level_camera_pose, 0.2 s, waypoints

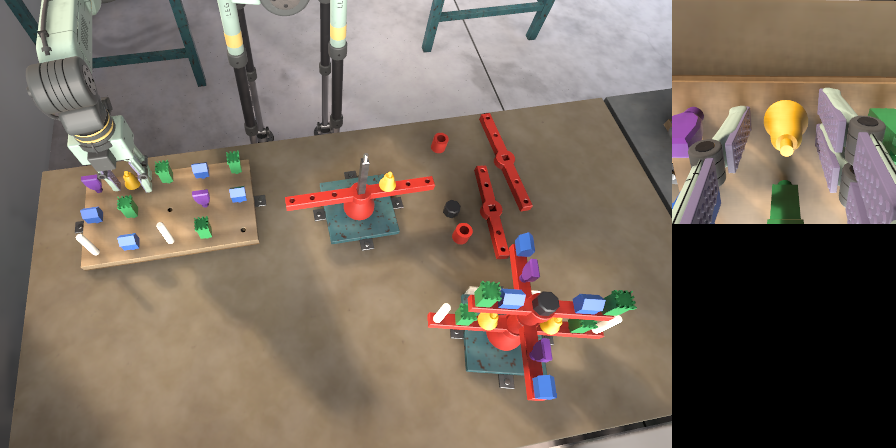R -368 739 466, 0 100 0, 98 0 19, 46. Camera 776, 2 89 46, 100 -2 0
R408685367500600500598500519046

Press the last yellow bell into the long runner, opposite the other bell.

R408685367500600500598500519006
